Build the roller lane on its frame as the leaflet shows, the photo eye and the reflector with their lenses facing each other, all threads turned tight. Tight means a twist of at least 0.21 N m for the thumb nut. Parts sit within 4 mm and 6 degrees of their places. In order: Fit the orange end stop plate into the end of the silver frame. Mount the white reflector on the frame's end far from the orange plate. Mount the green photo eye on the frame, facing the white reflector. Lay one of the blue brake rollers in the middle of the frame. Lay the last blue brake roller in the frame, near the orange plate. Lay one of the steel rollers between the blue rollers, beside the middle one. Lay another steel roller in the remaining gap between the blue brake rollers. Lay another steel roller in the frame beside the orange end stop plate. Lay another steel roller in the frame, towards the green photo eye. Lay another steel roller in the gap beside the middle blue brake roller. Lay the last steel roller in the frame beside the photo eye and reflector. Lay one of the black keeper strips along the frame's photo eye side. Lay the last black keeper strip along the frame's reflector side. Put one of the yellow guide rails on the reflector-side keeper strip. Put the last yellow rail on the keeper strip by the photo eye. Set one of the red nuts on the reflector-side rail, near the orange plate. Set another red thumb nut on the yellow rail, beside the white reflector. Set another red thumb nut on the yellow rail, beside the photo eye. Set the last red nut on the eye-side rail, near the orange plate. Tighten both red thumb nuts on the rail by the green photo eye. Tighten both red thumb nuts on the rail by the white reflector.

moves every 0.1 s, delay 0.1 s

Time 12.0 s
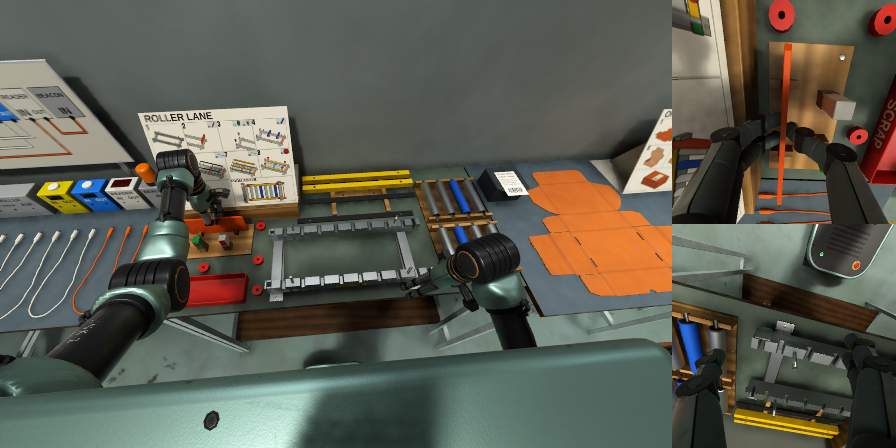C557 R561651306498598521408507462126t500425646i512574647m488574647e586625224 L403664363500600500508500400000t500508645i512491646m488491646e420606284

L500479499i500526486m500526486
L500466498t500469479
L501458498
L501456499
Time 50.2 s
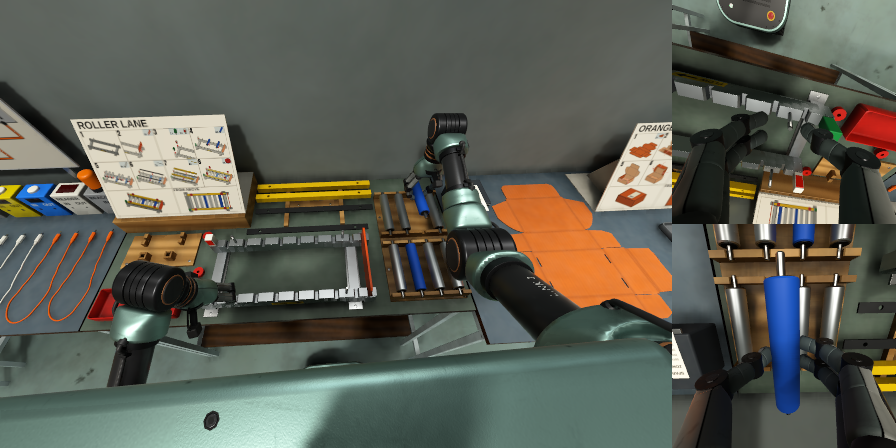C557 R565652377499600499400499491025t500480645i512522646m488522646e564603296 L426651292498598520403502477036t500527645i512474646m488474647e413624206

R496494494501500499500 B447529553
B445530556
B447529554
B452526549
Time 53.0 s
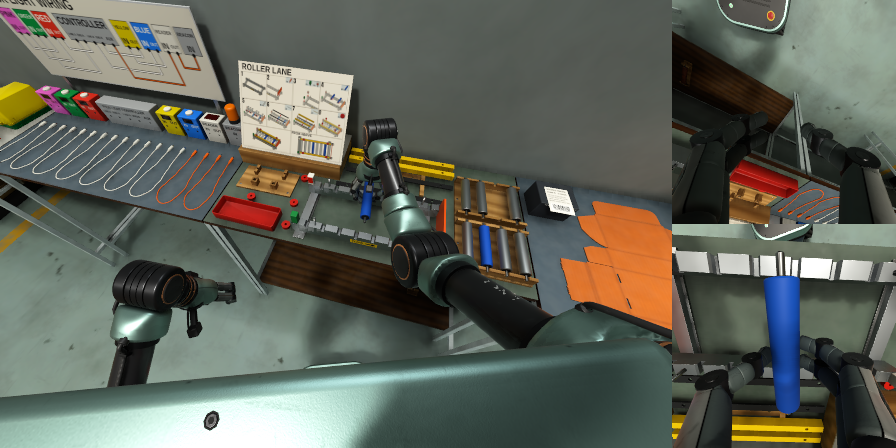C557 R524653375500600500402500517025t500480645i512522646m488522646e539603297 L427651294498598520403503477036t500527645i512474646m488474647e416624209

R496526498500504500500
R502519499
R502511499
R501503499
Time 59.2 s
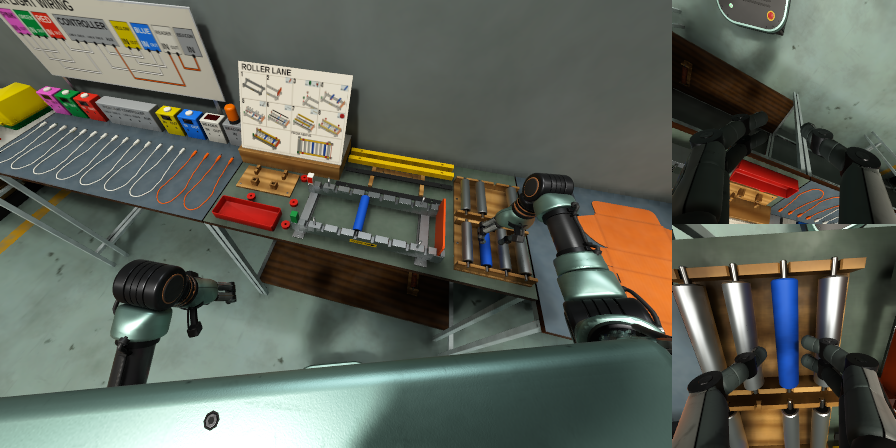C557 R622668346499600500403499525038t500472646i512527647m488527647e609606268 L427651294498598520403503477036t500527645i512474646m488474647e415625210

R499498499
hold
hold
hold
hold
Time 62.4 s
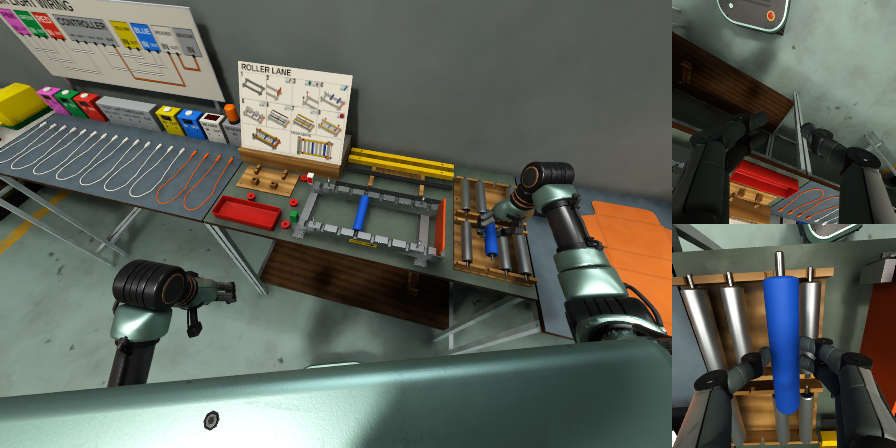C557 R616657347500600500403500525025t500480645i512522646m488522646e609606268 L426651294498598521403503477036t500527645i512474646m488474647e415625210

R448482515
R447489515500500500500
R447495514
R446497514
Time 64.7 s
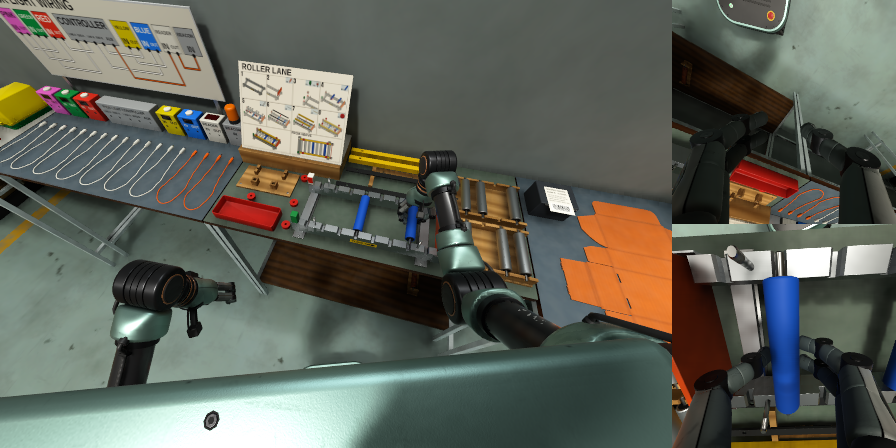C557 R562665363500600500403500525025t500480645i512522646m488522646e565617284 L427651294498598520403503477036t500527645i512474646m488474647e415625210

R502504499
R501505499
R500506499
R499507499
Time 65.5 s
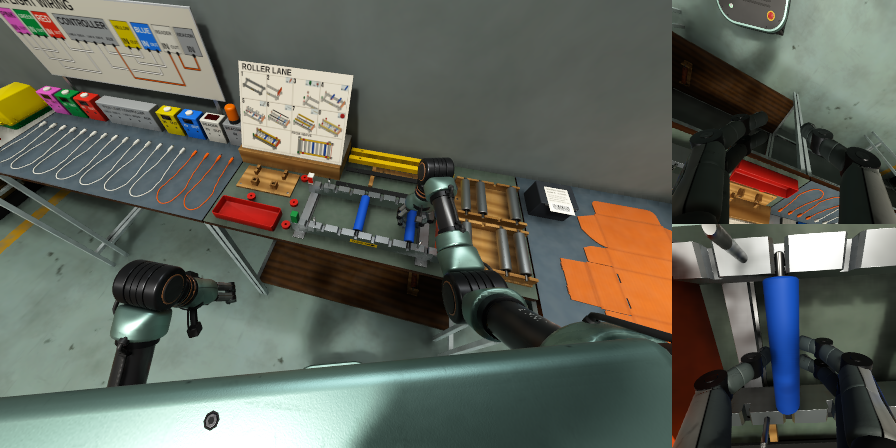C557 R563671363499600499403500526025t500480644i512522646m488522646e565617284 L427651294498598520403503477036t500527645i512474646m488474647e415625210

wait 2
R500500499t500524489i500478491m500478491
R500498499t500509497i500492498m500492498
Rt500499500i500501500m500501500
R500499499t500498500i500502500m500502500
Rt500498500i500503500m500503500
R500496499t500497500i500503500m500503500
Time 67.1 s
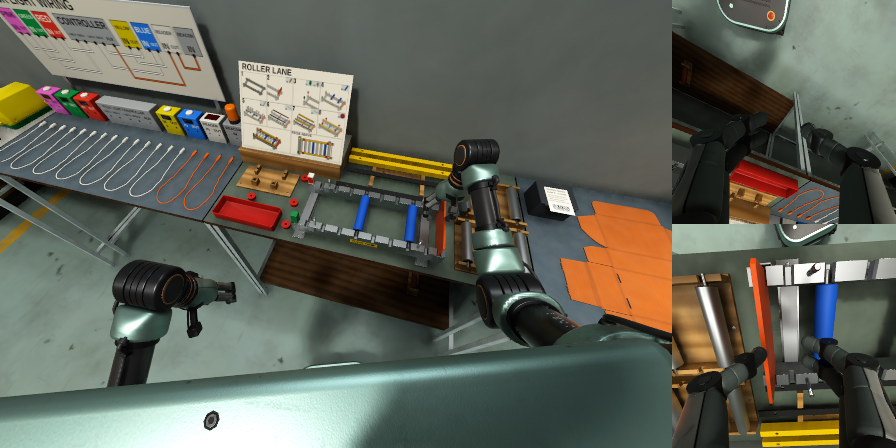C557 R581653358500600500403500526037t500472645i512527647m488527647e580616282 L427651294498598520403503477036t500527645i512474646m488474647e415624210

R555500482
R551501482
R541511486
R527522491
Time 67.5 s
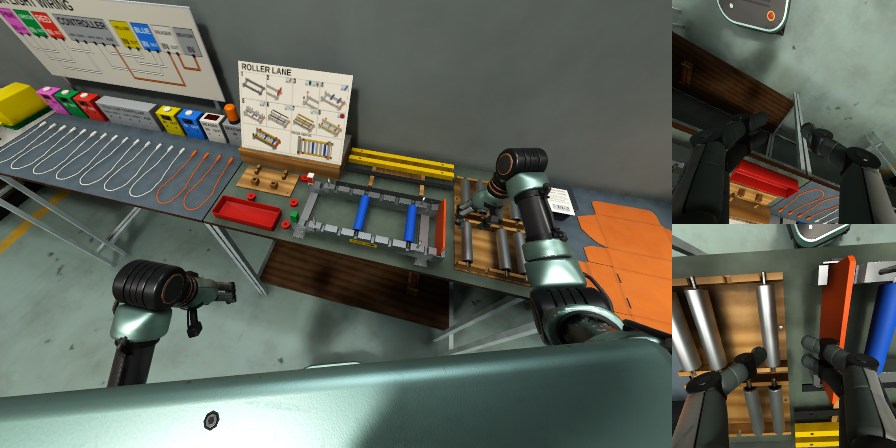C557 R604654351500600500403500526038t500472645i512527647m488527647e600611274 L427651294498598521403503477036t500527645i512474646m488474647e415625210

R512524495
R504521497
R499514499501500499500
R499509499
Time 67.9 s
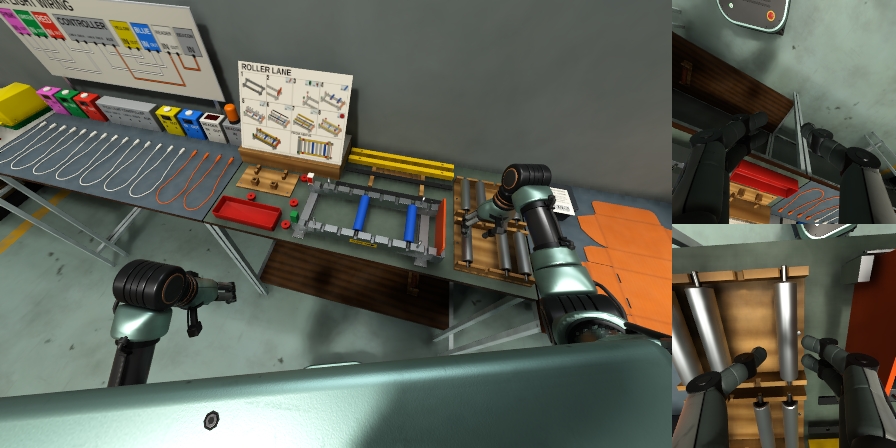C557 R609664349500600499403500526038t500472645i512527647m488527647e603610270 L427651294498598520403503477036t500527645i512474646m488474647e415625210

R499507499
R500506499
R500504499
hold
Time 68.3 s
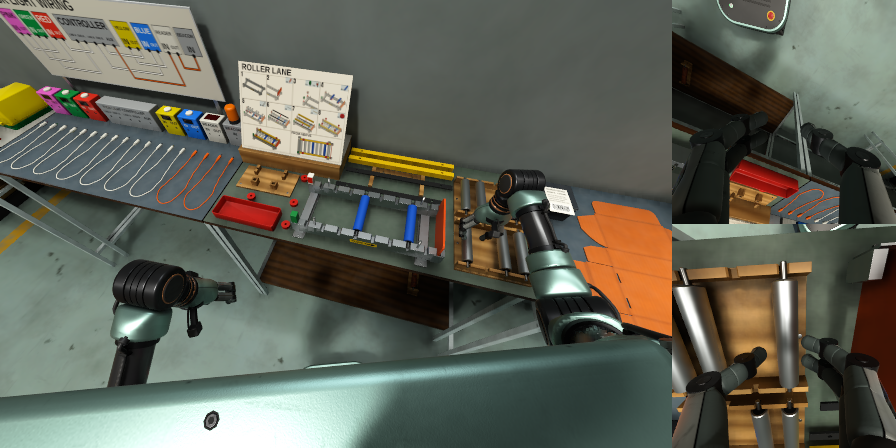C557 R609667349500600500403500526038t500472645i512527647m488527647e601612270 L427651294498598521403503477036t500527645i512474646m488474647e415625210

hold
hold
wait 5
R498507499500499500500
R497515498
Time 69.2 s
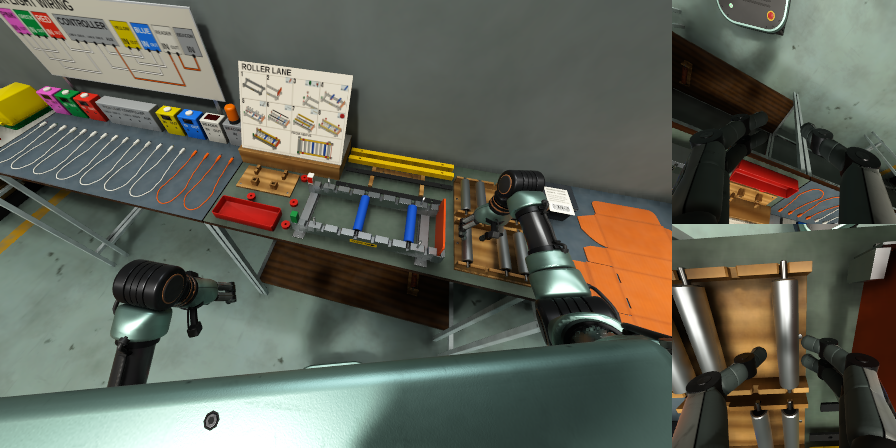C557 R609668349500600500403500526038t500472645i512527647m488527647e601612270 L427651294498598520403503477036t500527645i512474646m488474647e415625210

R497518498
R499516499
R500510499
hold
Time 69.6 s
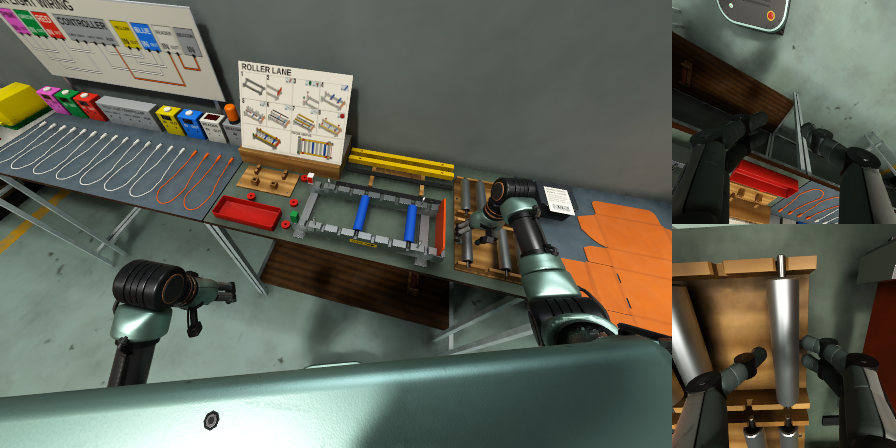C557 R608675349500600500403500525038t500472645i512527647m488527647e599613270 L427651294498598520403503477036t500527645i512474646m488474647e415625210

hold
hold
Rt500504501i500495500m500495500
hold
Rt500504500i500495500m500495500
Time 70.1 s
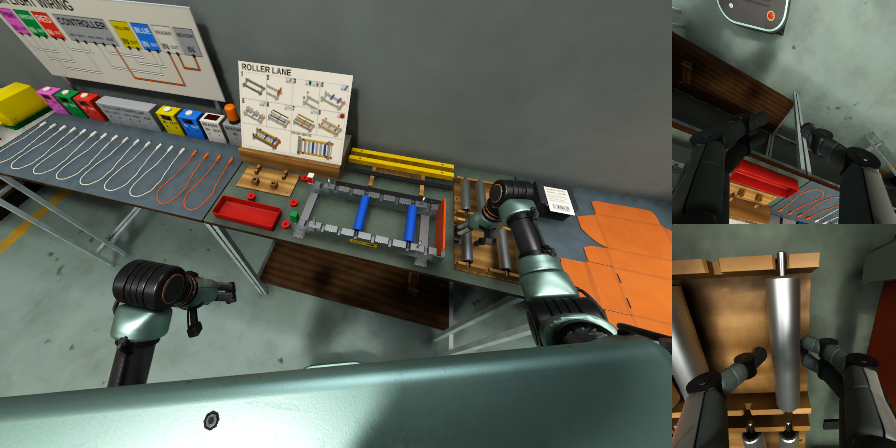C557 R608676349500600500403500525037t500473645i512526647m488526647e598614270 L427651294498598521403503477036t500527645i512474646m488474647e415625210

Rt500506500i500500499m500500499
Rt500506500i500501500m500501500
Rt500506499i500495499m500495499
Rt500517492i500483495m500483495
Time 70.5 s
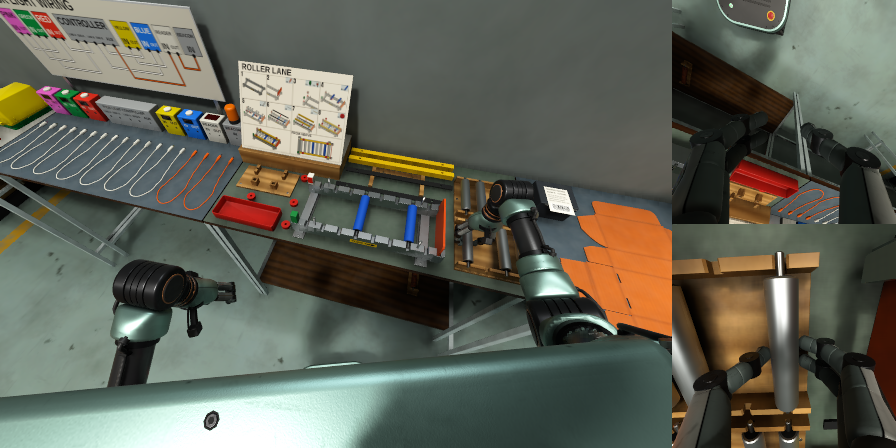C557 R608676349500600500403500525029t500478646i512524647m488524646e598614270 L427651294498598520403503477036t500527645i512474646m488474647e415625210

Rt500528485i500472490m500473490
R499489499t500532482i500471488m500471488
R499471499t500533482i500471488
R493457501m500472488
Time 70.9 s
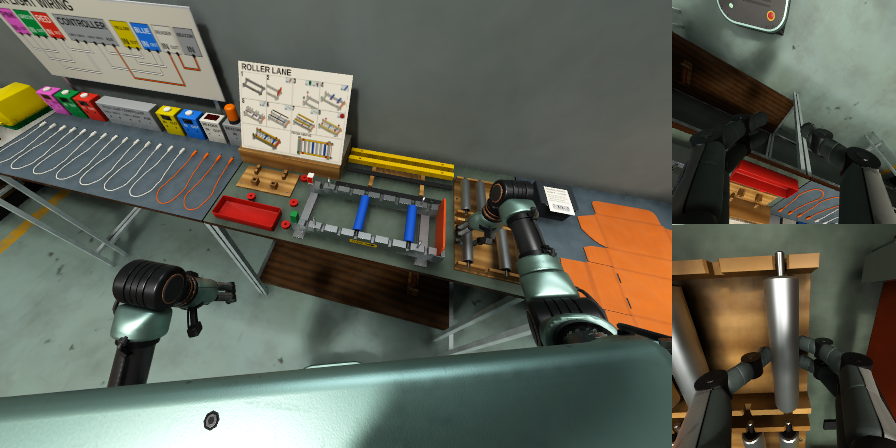C557 R608675349500600500403500525025t500479645i512522646m488522646e599613270 L427651294498598520403503477036t500527645i512474646m488474647e415625210

R483452504
R470456508
R459467511499500500500
R450478514
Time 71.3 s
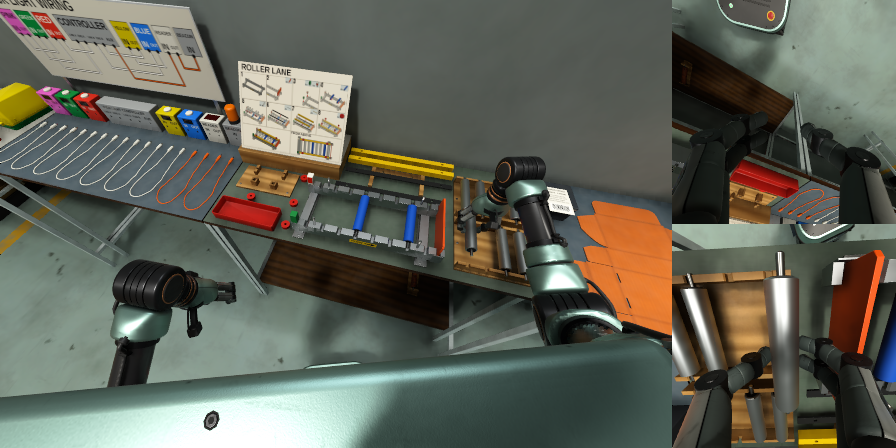C557 R601657351500600501403500525025t500480645i512522646m488522646e599612273 L426651294498598521403503477036t500527645i512474646m488474647e415625210

R446486515
R446493514
R446496514
R445498515
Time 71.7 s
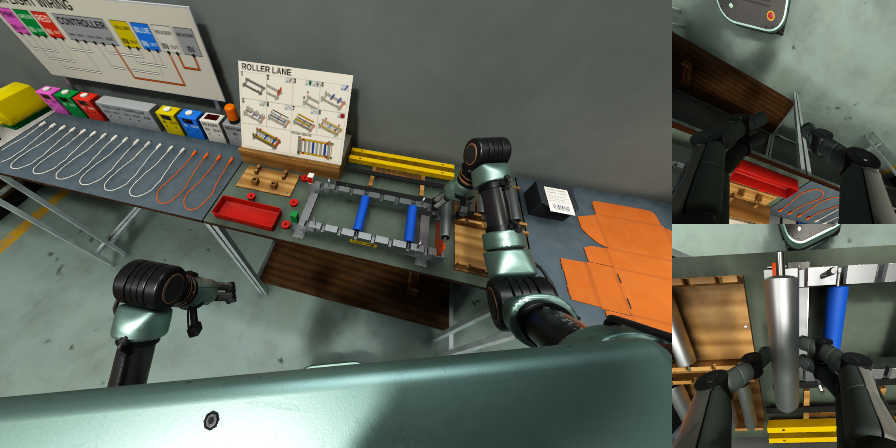C557 R580651357500600500403500525025t500480645i512522646m488522646e582615281 L427651294498598520403503477036t500527645i512474646m488474647e415625210

R446499515
R446498515
R447498514
R447503514
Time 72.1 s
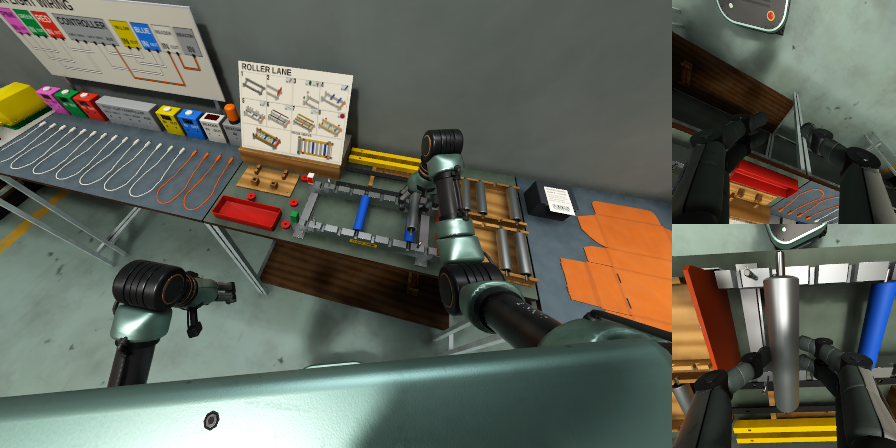C557 R557651364500600499403501525025t500480645i512522646m488522646e561615288 L427651294498598520403503477036t500527645i512474646m488474647e416625210

R451511513
R463520510
R481527505
R494527500
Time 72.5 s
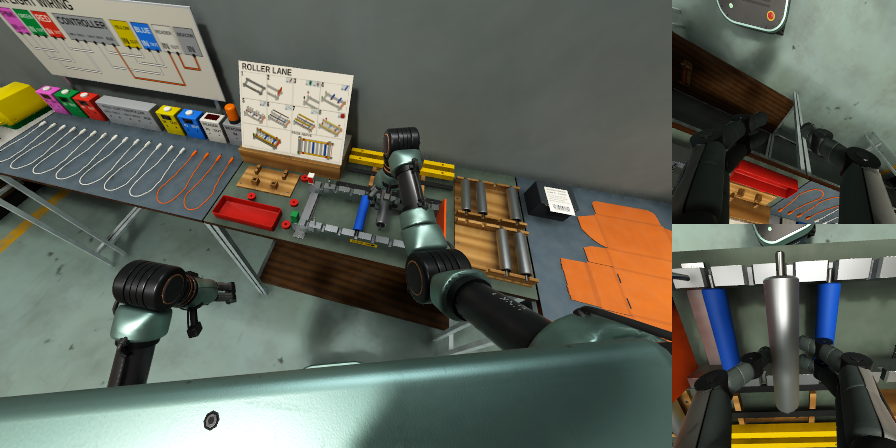C557 R537656370501600499403501525025t500480645i512522646m488522646e547610292 L427651294498598520403503477036t500527645i512474646m488474647e416624209

R500519498
R502509499
R502502499
hold
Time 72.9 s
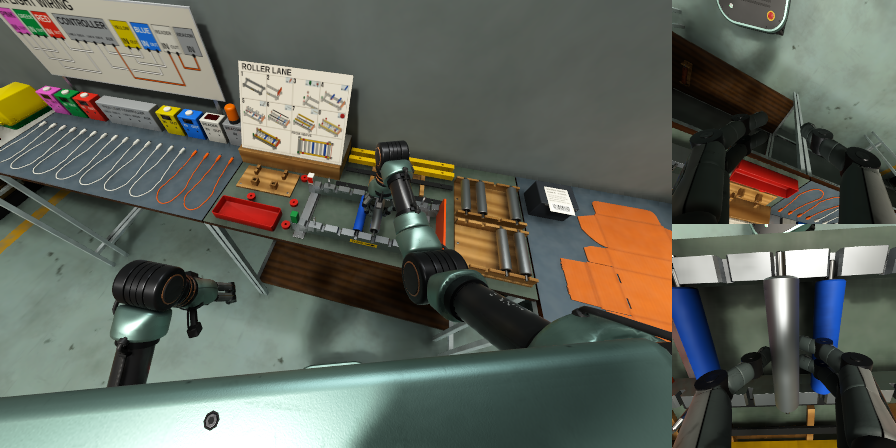C557 R535665370500600499403501525025t500480645i512522646m488522646e546610292 L427651294498598520403503477036t500527645i512474646m488474647e415624209

hold
hold
hold
R502499498
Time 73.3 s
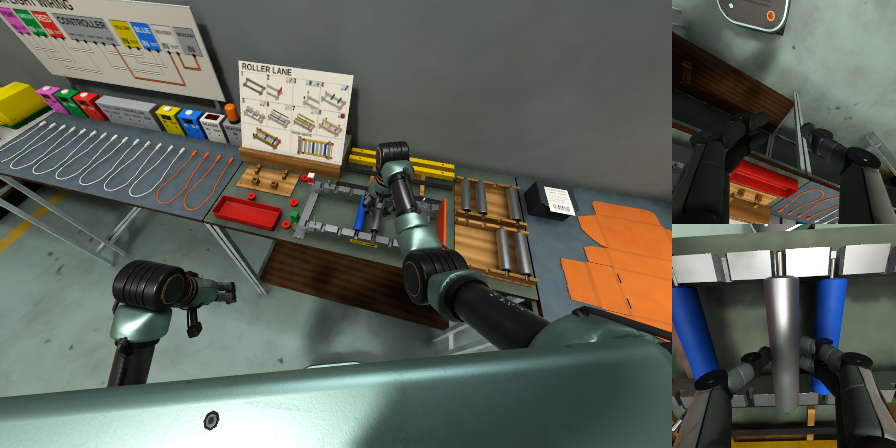C557 R535665370500600500403500525025t500480645i512522646m488522646e546611292 L427651294498598520403503477036t500527645i512474646m488474647e416624209

hold
hold
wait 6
R501500499
R501502500
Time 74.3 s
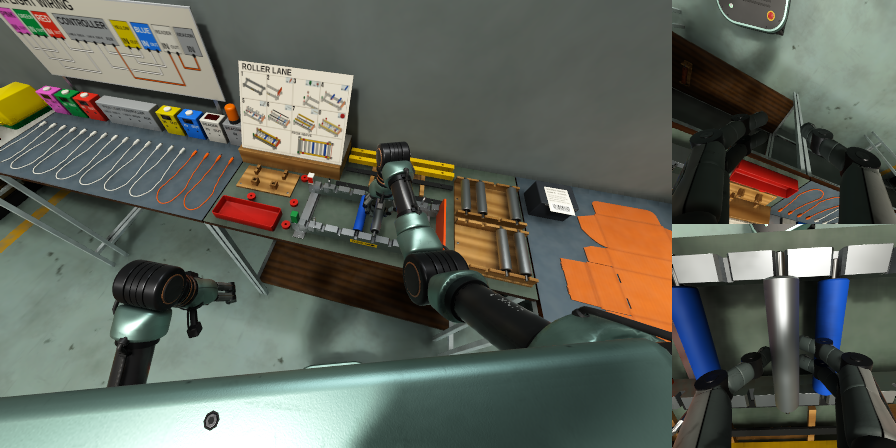C557 R535665370500600500403500525025t500480645i512522646m488522646e546611292 L427651294498598520403503477036t500527645i512474646m488474647e416624209

R501503500
R500504499
R500506498
R501507498
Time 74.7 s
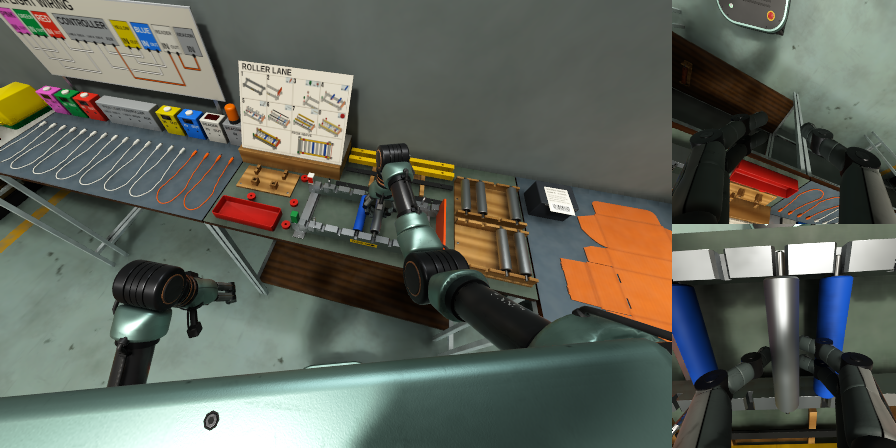C557 R536667371500600499403500525025t500480645i512522646m488522646e546611292 L427651294498598520403503477036t500527645i512474646m488474647e415624209

R501508499
R501509499
R500505499501500501500
hold
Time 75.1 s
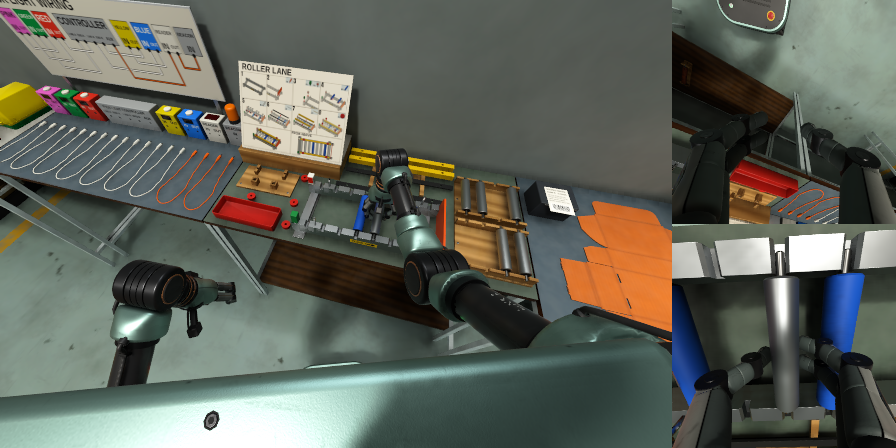C557 R536671371500600500403500525025t500480645i512522646m488522646e547611292 L427651294498598520403503477036t500527645i512474646m488474647e416624209

Rt500532483i500471487
hold
Rt500525489i500478492m500478492
R500499499t500509497i500492498m500492498
R500498499t500499500i500501500m500501500
Rt500498500i500502500m500502500
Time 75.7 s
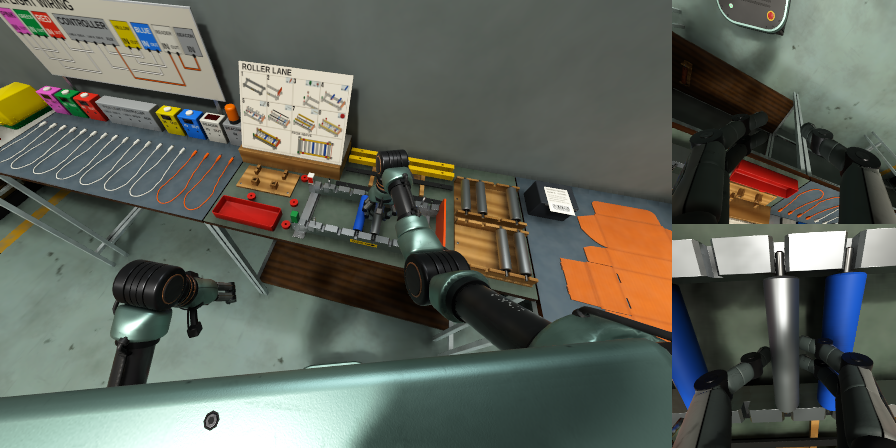C557 R536671371499600500403499525026t500479645i512522647m488522647e547611292 L427651294498598520403503477036t500527645i512474646m488474647e416625210

R501499499t500498500i500503500m500503500
Rt500497500i500504500m500504500
R501496499500501500500
R501482499500505500500i500503500m500504500
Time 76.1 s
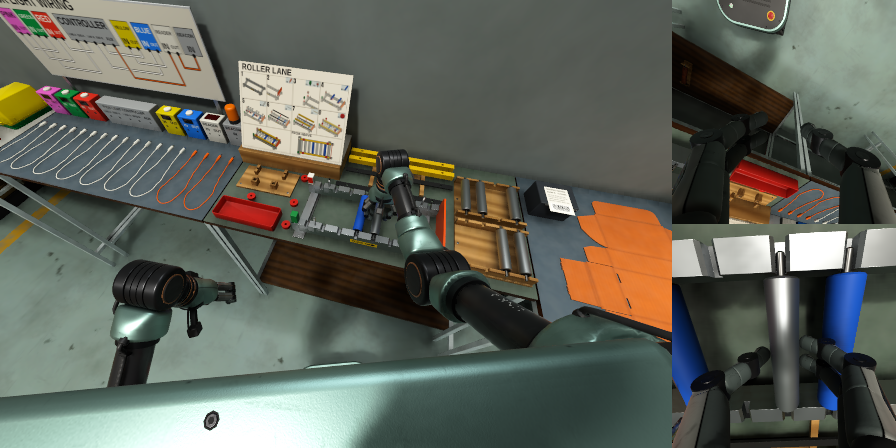C557 R536671371499600500403499525033t500475645i512525647m488525647e547611292 L427651294498598521403503477036t500527645i512474646m488474647e415625210

R504467498500511500500t500499500m500502500
R515460495500522500500t500498500m500501500
R529464490500531500500m500499500
R542476487500535500500
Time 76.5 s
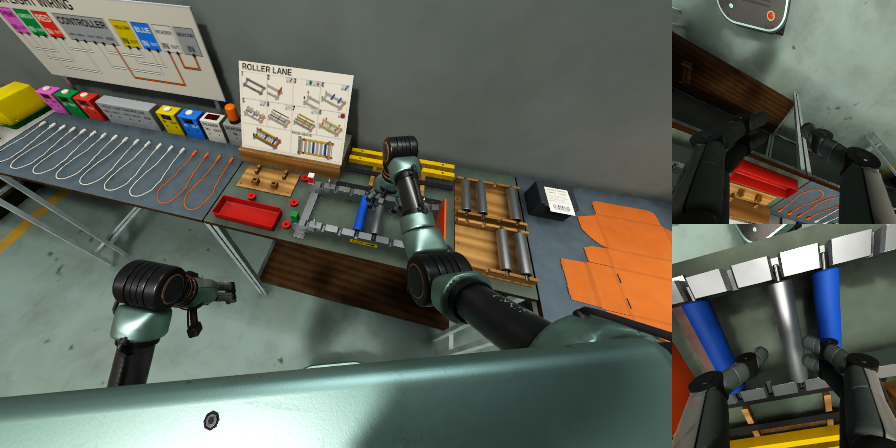C557 R540658369499600501412499547037t500473645i512527647m488528647e548612291 L427651294498598520403503477036t500527645i512474646m488474647e416624209

R548489486499535500500
R552495485499536500500
R551498485499536500500
R550499485500536500500
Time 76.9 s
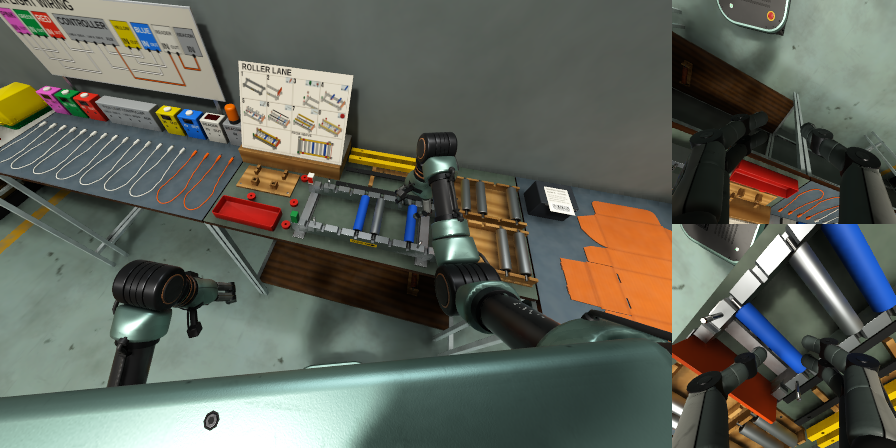C557 R560653364500600501447499585038t500472645i512527647m488527647e562615288 L427651294498598520403503477036t500527645i512474646m488474647e415624210

R551499485500536500500
R550500485500535500500
R549500485499535500500
R550499485500536500500
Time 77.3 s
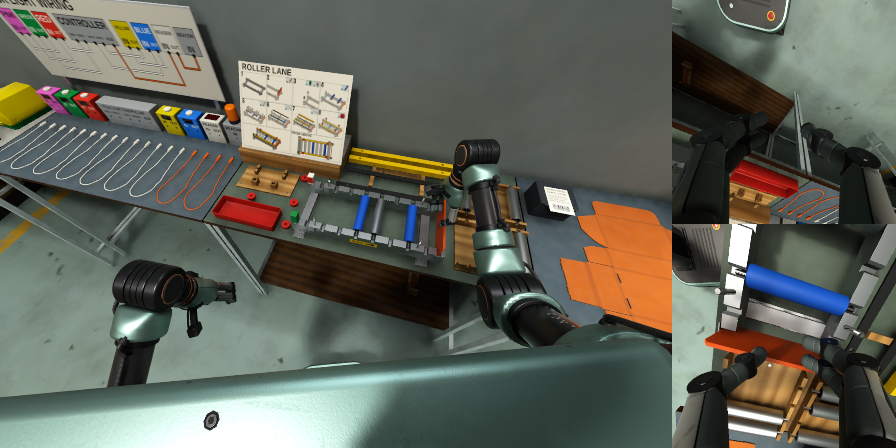C557 R581653358500600500498500600038t500472645i512527647m488527647e581616282 L427651294498598521403503477036t500527645i512474646m488474647e415624210

R550499485500536500500
R550499485500536500500
R550499485500536500500
R549499485500536500500
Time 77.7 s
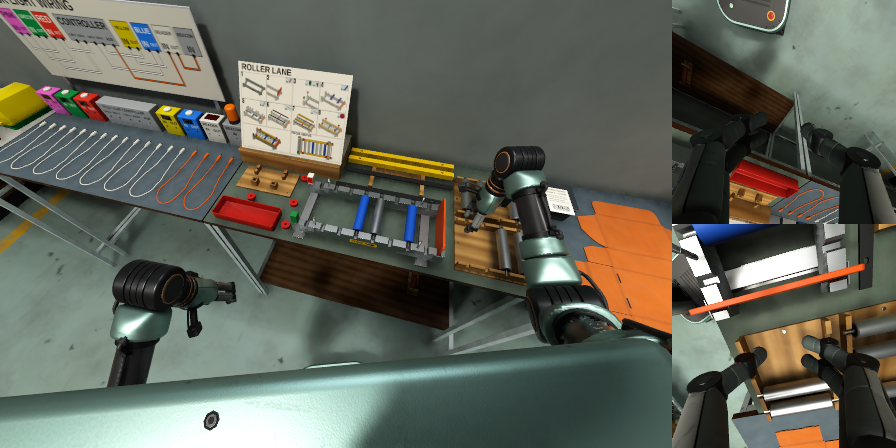C557 R603653352500600500548500588038t500472645i512527647m488527647e598611275 L427651294498598520403503477036t500527645i512474646m488474647e415624210

R550499485500536500500
R550498485500536500500
R550499484500536500500
R550499485500536500500
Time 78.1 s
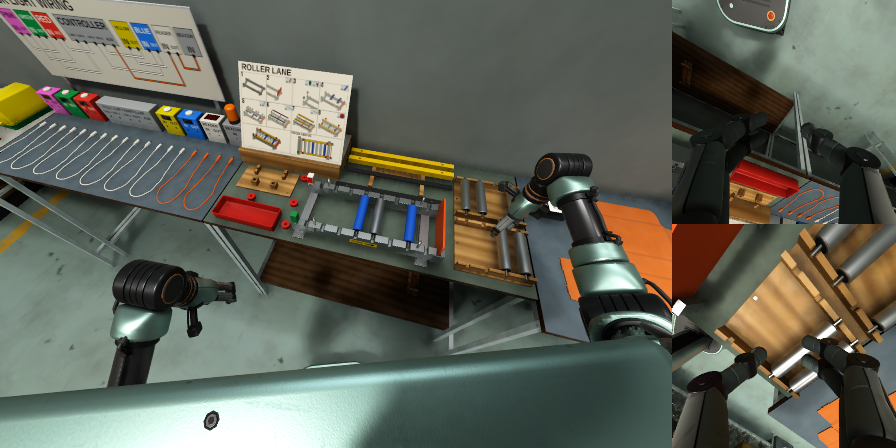C557 R624653346500600500586500551038t500472645i512527647m488527647e613603268 L427651294498598521403503477036t500527645i512474646m488474647e415625210

R549500485500536499500
R544508486500535499500
R538518488500534500500
R523526492500528500500
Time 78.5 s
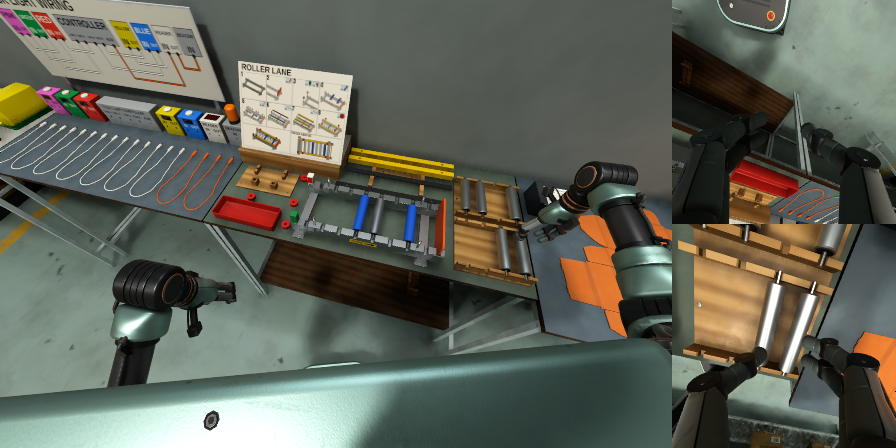C557 R644656341500600500600500500038t500472645i512527647m488527647e621595265 L427651294498598521403503477036t500527645i512474646m488474647e415625210

R509528496500520499500
R501522498500510499500
R499512499
R499504499
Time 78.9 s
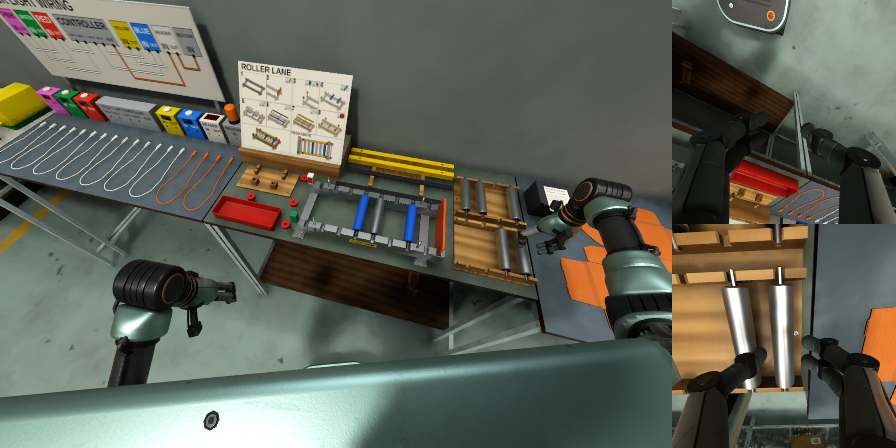C557 R649667339499600499597500475038t500472645i512527647m488527647e618597267 L426651294498598520403503477036t500527645i512474646m488474647e415625210

hold
hold
hold
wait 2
R498498499
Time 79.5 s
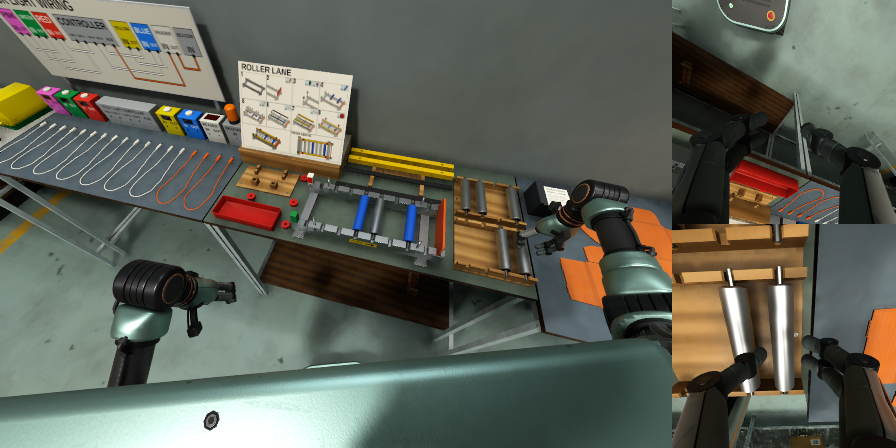C557 R649668339500600500597500476038t500472645i512527647m488527647e618598267 L426651294498598520403503477036t500527645i512474646m488474647e415625210

R497498499
hold
hold
hold
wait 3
